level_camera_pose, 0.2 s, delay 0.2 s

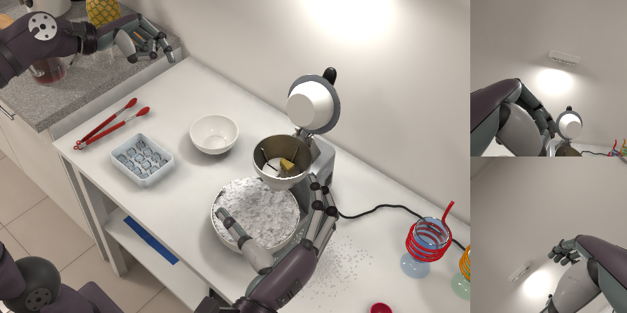R 36 569 417, -18 -1 98, 94 -29 17, 114, tips 15 -24 137, 21 109 141, 4 109 141, -13 110 136, -28 111 118. L -145 638 826, 81 55 -21, -42 28 -86, 0, tips 21 -47 90, 16 -42 141, 6 -35 80, -9 -32 70, -22 -31 63. Camera 1175, -1 75 66, 100 1 0
R509642354482499598594471517114t500500500i500500500m500500500r500500500l500500500 L464659456581555479458528414000t500500500i500500500m500500500r500500500l500500500

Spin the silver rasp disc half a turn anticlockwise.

R509642354481499598594471518114 L481675456564576492444539427000m500500501
